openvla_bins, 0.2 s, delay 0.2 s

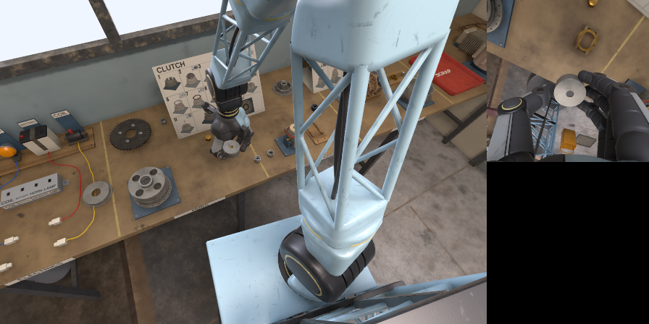R -43 -48 812, -1 52 85, 65 -64 40, 52, tips 0 -35 175, 30 26 177, 0 40 179, -30 28 177. Camera 835, 0 -53 -85

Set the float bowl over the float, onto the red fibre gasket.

158 114 137 128 107 94 62 128 128 128 128 128 128 128 128 128 128 128 128
